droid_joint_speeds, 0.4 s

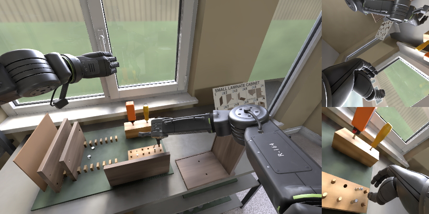R joints 87 30 -110 88 48 -66 95, 612 -147 827, 0 0 -100, 94 -34 0, 19, tips 12 23 104, 20 55 105, 5 55 105, -9 34 56, -18 33 50. L joints 109 42 -88 108 53 -32 -28, 606 36 1228, 98 -6 -20, 6 100 0, 40, tips 12 -13 104, 17 -66 106, 3 -66 105, -11 -66 102, -23 -68 92. Torso joints 680. Base. Head -16 34. Camera 140 -24 1369, 80 -22 -56, -27 -96 0

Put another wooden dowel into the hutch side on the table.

[-0.11, -0.03, -0.02, -0.07, -0.12, 0.08, 0.07, 0.76, 0.000, 0.000, 0.000, 0.000, 0.000, 0.000, 0.000, 0.000, 0.000, 0.000, 0.000, 0.000, 0.000, 0.000, 0.000, 0.00, 0.00, 0.00, 0.00, 0.00, 0.00, 0.00, 0.50, 0.000, 0.000, 0.000, 0.000, 0.000, 0.000, 0.000, 0.000, 0.000, 0.000, 0.000, 0.000, 0.000, 0.000, 0.000, 0.000, 0.000, 0.000, 0.000, 0.00, 0.00]
